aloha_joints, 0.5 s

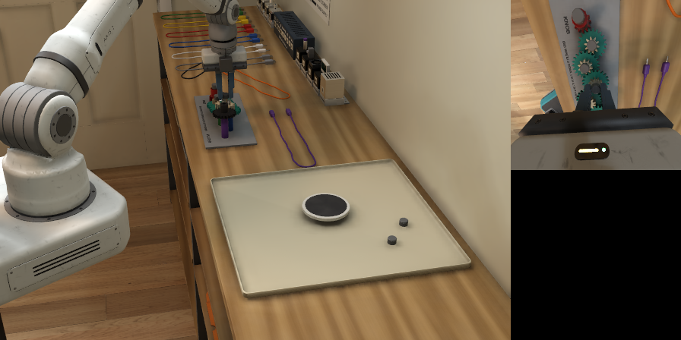R joints -24 57 69 0 54 145, 680 278 80, 1 0 -100, 86 -51 0, 17. Torso joints 580. Base. Camera -367 -1116 837, 55 67 -49, 77 -64 -1
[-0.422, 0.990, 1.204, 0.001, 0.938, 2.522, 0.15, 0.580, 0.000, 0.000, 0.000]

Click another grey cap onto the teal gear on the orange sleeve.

[-0.421, 1.011, 1.200, 0.002, 0.923, 2.521, 0.08, 0.580, 0.000, 0.000, 0.000]
